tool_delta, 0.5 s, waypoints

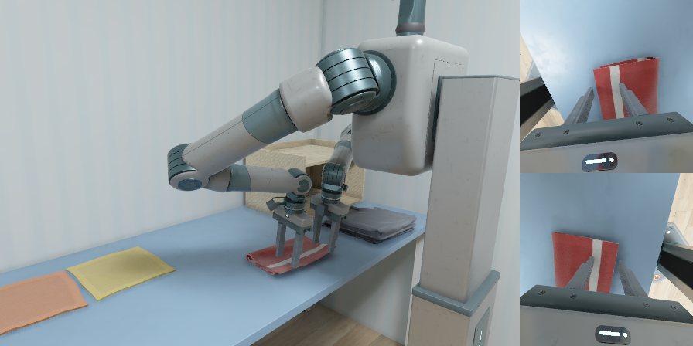R 228 515 1187, -7 99 10, 64 12 -76, 58. L 93 515 1075, -8 99 9, -63 -12 76, 61. Base. Camera 563, 0 22 98, 100 -1 0

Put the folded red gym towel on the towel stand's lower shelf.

R500503527500500500500 L500498526500500500500 B500500500
